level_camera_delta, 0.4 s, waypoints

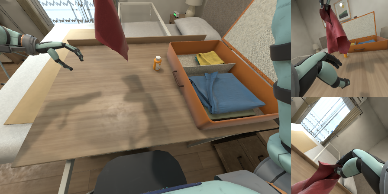R -134 26 443, -2 93 38, -3 -38 92, 0, tips 13 36 103, 18 45 105, 4 45 104. L -284 268 338, 56 80 -22, -66 27 -70, 44, tips 12 -11 105, 18 -67 106, 4 -68 105. Base. Head -9 46. Camera 429, 3 84 55, 100 -3 0

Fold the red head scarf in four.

R499501493500509500501t502512495i499492497m500496498 L520496499493480479500t500500500i500500500m500500500 B500500500
